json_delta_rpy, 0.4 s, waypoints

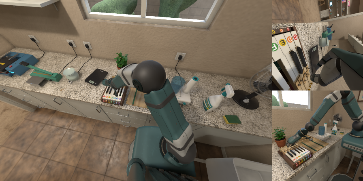R 464 496 128, 62 4 -78, -1 100 5, 8, tips 15 31 124, 15 63 125, 7 43 69. Base. Head 10 56. Camera 10 185 757, 55 10 -83, 17 -98 0

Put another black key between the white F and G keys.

{"arm": {"position": {"x": 1.4, "y": -0.5, "z": 4.4}, "rotation": {"roll": 0.0, "pitch": 0.0, "yaw": -0.1}, "grip": 0.09, "thumb": {"thumb_x": 0.0, "thumb_y": -1.0, "thumb_z": 1.0}, "index": {"index_x": -0.4, "index_y": -0.1, "index_z": -0.1}, "middle": {"middle_x": 0.0, "middle_y": -0.2, "middle_z": 2.9}}}
